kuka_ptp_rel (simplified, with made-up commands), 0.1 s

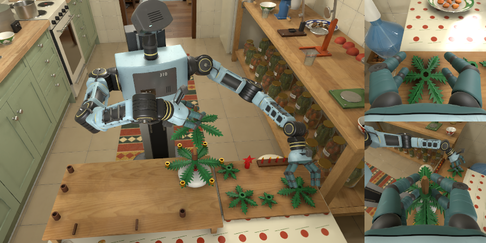R joints 92 12 -55 65 121 -87 43, 476 83 391, -28 78 -56, 94 33 0, 19, tips 19 -17 131, 19 18 131, -19 18 131, -19 -18 131. L joints 31 56 -21 70 79 -41 64, 657 476 88, 80 -16 -57, -20 -98 0, 72, tips 19 44 131, 19 -44 131, -19 -45 131, -19 44 131. Torso joints 599. Base. Camera 1089 -117 948, -72 18 -67, 26 97 -2

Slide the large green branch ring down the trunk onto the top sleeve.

R: PTP_REL {A1 -2.59, A2 1.05, A3 -1.10, A4 2.08, A5 -0.77, A6 1.83, A7 -1.23}
R: GRIP(18.7)
L: PTP_REL {A1 0.06, A2 0.07, A3 0.02, A4 0.07, A5 -0.01, A6 -0.10, A7 0.09}
L: GRIP(72.2)
SET_torso({t1 -1.0})
